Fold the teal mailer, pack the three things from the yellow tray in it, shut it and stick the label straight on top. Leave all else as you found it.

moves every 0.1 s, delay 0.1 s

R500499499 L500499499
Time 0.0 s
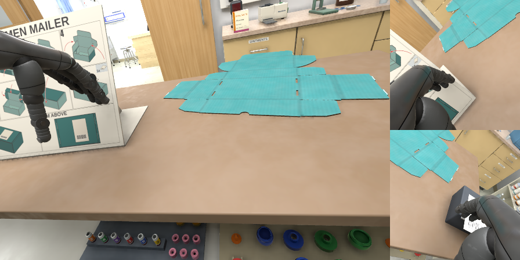C534 R573525276500600500536500593096t515488623i521606624m504606625r487607622l472604602e614515205 L444529317500600500464500407096t515512623i521394624m504394625r487393622l472396602e380532273 E524509

R500497498 L500497498
R500494498e500498502 L500493498e501497502
R500489497501500500500e499495502 L500488497501500500500e502493502
R499484497e498490500 L500484497e501488500
R499482497e498486499 L499482497501500500500e500485498
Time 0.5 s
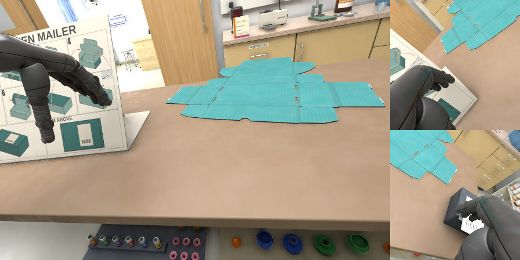C533 R574526277500600500537500593096t515488623i521606624m504606625r487607622l472604602e615518207 L445530319500600500463501407096t515512623i521394624m504394625r487393622l472396602e381534276 E524509

R500478498e497480497 L500478498e500479496
R500475497501500500500e496477495 L500475498e499475494
R500474498e495477496 L500474498500500500500e502475496
R500474499e494478498 L500473499e503477498
R500477500e495479498 L501476499e503478498
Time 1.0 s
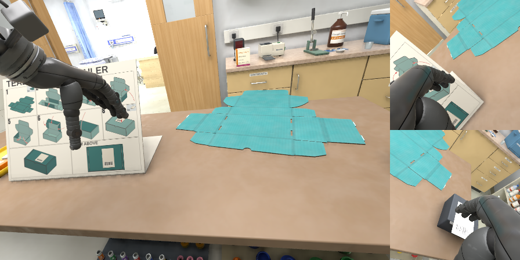C528 R578531286500600501538499592096t515488623i521606624m504606625r487607622l472604602e616525214 L450535330501600501462501408096t515512623i521394624m504394625r487393622l472396602e386541286 E524509

R500477499e495477496 L500477499e501477495
R500478498e496477494 L500478498e499477494
R501477498e495477495 L500477498e500476494
R501481499e496479495 L501480499e500479495
R501479500e495478496 L501479500e501478495
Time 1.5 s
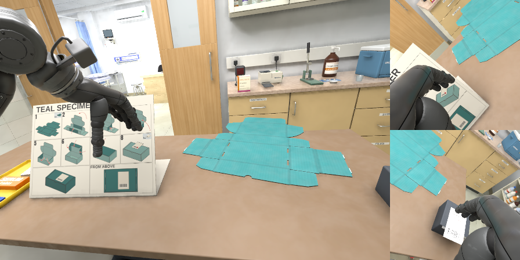C523 R583536296500600501539499592096t515488623i521606624m504606625r487607622l472604602e618530220 L455540340501600501461501408096t515512623i521394624m504394625r487393622l472396602e391545296 E524509

R500480500e495479496 L501480500e500478495
R500483499e496482496 L500482499e500481496
R500484499e497483497 L500483499e500483496
R500479499e496479496 L500479499e500479496
R500477498e495476495 L500476498e501476495
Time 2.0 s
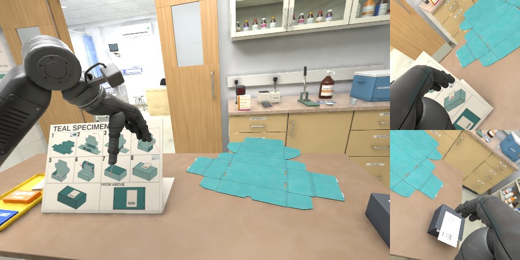C520 R587541304500600501540499592096t515488623i521606624m504606625r487607622l472604602e619534226 L460545349501600501460501408096t515512623i521394624m504394625r487393622l472396602e395549302 E524509

R501478498e495477496 L500477499e502478496
R501480499e495479497 L501480500e502479497
R501481500e496481498 L501482500e501481497
R501480500e496480498 L501480499e502480497
R500476499e495476497 L501476499e502477497
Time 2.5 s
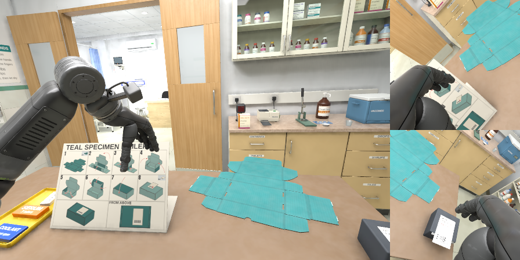C516 R591545312500600501540499592096t515488623i521606624m504606625r487607622l472604602e620536231 L464549358500600501460501408096t515512623i521394624m504394625r487393622l472396602e400552309 E524509

R500477499e495476497 L500476499e502477496
R500480499e496479498 L500479499e502479497
R501480500e496479498 L501479499e502479498
R501478500500500500500e496477498 L501478500e503479498
R501478499e496477498 L500477499e503478498
